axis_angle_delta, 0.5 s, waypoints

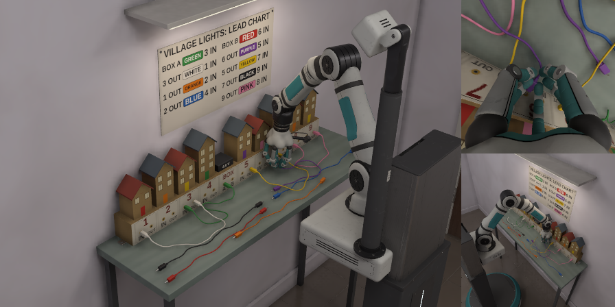R 556 -174 899, 7 0 -100, 33 94 2, 17, tips 0 -16 147, 16 -5 147, 10 13 146, -9 14 147, -16 -6 147. Base. Camera -800 1597 2229, 58 -64 -50, -74 -67 1

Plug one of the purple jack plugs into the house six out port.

position: 0.3 0.1 0.6; rotation: 0.07 -1.00 0.00 2.8; thumb: 0.0 0.0 0.0; index: 0.0 0.1 -0.1; middle: 0.0 0.1 0.0; ring: -0.4 -2.5 -1.2; little: 1.2 2.4 -1.3
base: 0.0 0.0 0.0
